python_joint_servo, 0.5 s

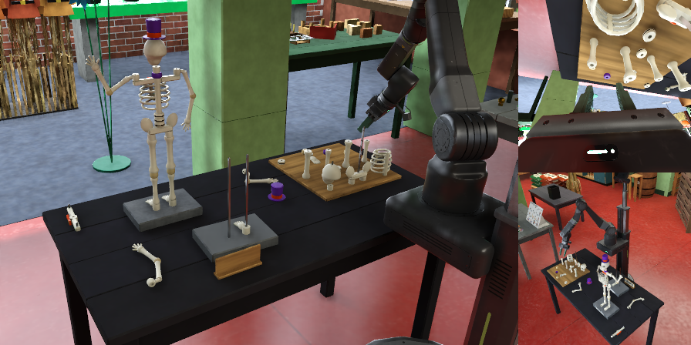R joints 25 48 87 50 29 -88, 584 -206 158, 52 16 -84, -35 94 -4, 42. Torso joints 524. Base. Camera -631 1096 814, 74 -52 -44, -56 -83 3
arm.servo_j([0.444, 0.832, 1.521, 0.870, 0.499, -1.530])
arm.gripper.move(0.042)
torso.move(0.524)
base.move(0.000, 0.000, 0.000)

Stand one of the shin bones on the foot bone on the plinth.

arm.servo_j([0.537, 0.874, 1.467, 0.991, 0.580, -1.662])
